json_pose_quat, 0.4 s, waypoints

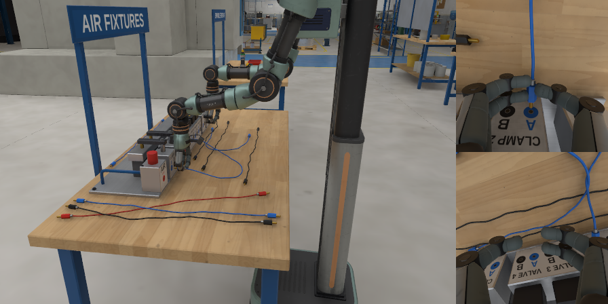R 473 -217 90, -1 0 -100, 17 99 0, 23, tips 0 -21 129, 12 19 130, -12 20 131. L 479 212 34, 0 0 -100, -6 100 0, 4, tips 0 11 130, 12 -9 131, -12 -11 131. Base. Camera 48 1369 584, 20 -91 -37, -98 -22 -1
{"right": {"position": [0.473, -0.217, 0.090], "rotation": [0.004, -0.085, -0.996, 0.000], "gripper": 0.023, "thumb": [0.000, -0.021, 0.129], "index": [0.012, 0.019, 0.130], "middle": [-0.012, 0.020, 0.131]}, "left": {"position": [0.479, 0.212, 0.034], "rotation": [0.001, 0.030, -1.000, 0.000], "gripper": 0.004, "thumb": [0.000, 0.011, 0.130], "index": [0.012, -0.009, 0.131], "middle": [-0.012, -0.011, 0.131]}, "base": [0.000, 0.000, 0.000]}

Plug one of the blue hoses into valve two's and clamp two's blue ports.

{"right": {"position": [0.472, -0.217, 0.090], "thumb": [0.000, -0.020, 0.129], "middle": [-0.012, 0.020, 0.130]}, "left": {"position": [0.497, 0.214, 0.034], "gripper": 0.000, "thumb": [0.000, -0.012, 0.106], "index": [0.012, 0.011, 0.117], "middle": [-0.012, 0.011, 0.117]}}
